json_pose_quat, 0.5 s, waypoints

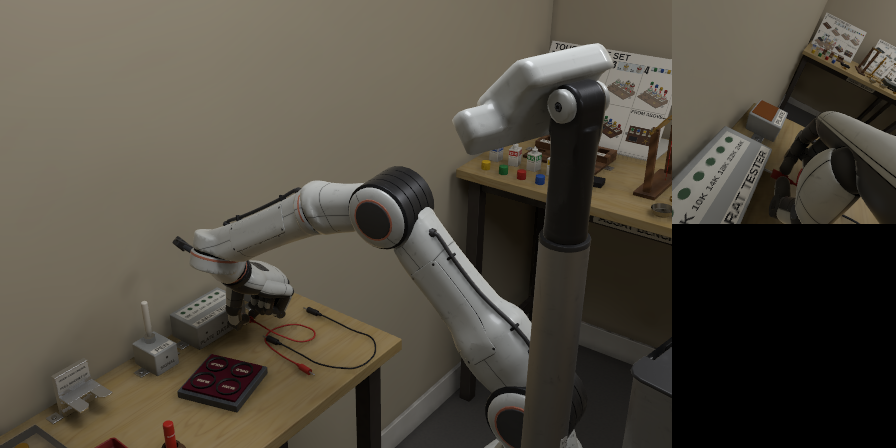R 750 30 25, 20 5 -98, 14 -99 -2, 0, tips 25 52 154, 27 78 157, 9 64 88, -15 61 79, -32 60 72. Camera -498 836 1006, 68 -57 -46, -65 -75 -3
{"arm": {"position": [0.750, 0.030, 0.025], "rotation": [0.016, -0.992, -0.068, -0.103], "gripper": 0.000, "thumb": [0.025, 0.052, 0.154], "index": [0.027, 0.078, 0.157], "middle": [0.009, 0.064, 0.088], "ring": [-0.015, 0.061, 0.079], "little": [-0.032, 0.060, 0.072]}}

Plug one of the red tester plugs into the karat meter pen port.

{"arm": {"position": [0.754, 0.031, 0.025], "rotation": [0.016, -0.992, -0.068, -0.104], "thumb": [0.027, 0.062, 0.149], "index": [0.028, 0.070, 0.153], "little": [-0.031, 0.060, 0.072]}}
